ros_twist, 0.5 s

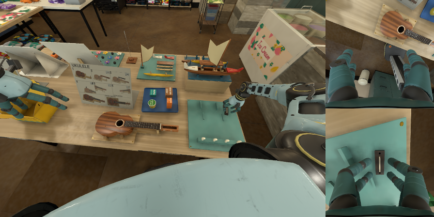R 398 -587 827, 0 0 -100, -54 -84 0, 33, tips 19 -25 131, 19 25 131, -19 25 131, -19 -25 131. L 423 329 1183, 0 0 -100, 0 -100 0, 112, tips 19 66 131, 19 -66 131, -19 -66 131, -19 66 131. Base. Head -15 58. Camera 120 -19 1497, 51 -14 -85, -26 -97 0

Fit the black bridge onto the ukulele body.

right_twist: {linear: {x: 0.002, y: -0.001, z: -0.038}, angular: {x: -0.02, y: 0.01, z: 0.00}}
right_gripper: {position: 0.028}
right_thumb: {thumb_x: 0.000, thumb_y: 0.007, thumb_z: 0.000}
right_index: {index_x: 0.000, index_y: -0.009, index_z: -0.002}
right_middle: {middle_x: 0.000, middle_y: -0.010, middle_z: -0.001}
right_ring: {ring_x: 0.000, ring_y: 0.011, ring_z: -0.001}
left_twist: {linear: {x: 0.000, y: 0.000, z: 0.000}, angular: {x: 0.00, y: 0.00, z: 0.00}}
left_gripper: {position: 0.112}
left_thumb: {thumb_x: 0.000, thumb_y: 0.000, thumb_z: 0.000}
left_index: {index_x: 0.000, index_y: 0.000, index_z: 0.000}
left_middle: {middle_x: 0.000, middle_y: 0.000, middle_z: 0.000}
left_ring: {ring_x: 0.000, ring_y: 0.000, ring_z: 0.000}
cmd_vel: {linear: {x: 0.000, y: 0.000}, angular: {z: 0.000}}
head: {pan: 0.00, tilt: 0.00}
